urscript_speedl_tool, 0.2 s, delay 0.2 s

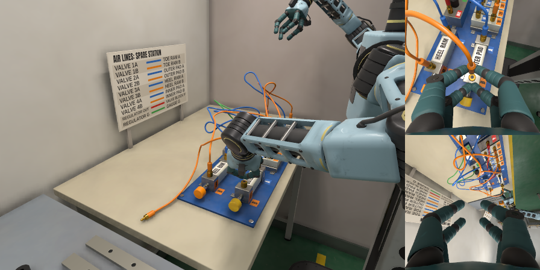R 317 34 1054, -56 77 -32, 49 0 -87, 26, tips 19 -21 131, 19 21 131, -19 21 131, -19 -21 131. L 115 376 605, 16 78 61, 96 0 -26, 7, tips 18 10 130, 19 -14 131, -19 -6 130, -19 4 130. Base. Camera 495, -1 40 92, 100 2 0

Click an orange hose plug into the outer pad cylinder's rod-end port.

speedl(in_tool([-0.001, 0.002, 0.000, 0.00, 0.00, 0.00]), a=5) # right
rq_move(195) # right
set_thumb([0.000, 0.000, 0.000]) # right
set_index([0.000, 0.000, 0.000]) # right
set_middle([0.000, 0.000, 0.000]) # right
set_ring([0.000, 0.000, 0.000]) # right
speedl(in_tool([-0.024, 0.003, 0.006, -0.02, 0.08, -0.01]), a=5) # left
rq_move(255) # left
set_thumb([0.000, 0.000, 0.000]) # left
set_index([0.000, 0.000, 0.000]) # left
set_middle([0.000, 0.000, 0.000]) # left
set_ring([0.000, 0.000, 0.000]) # left
set_base([0.000, 0.000, 0.00])
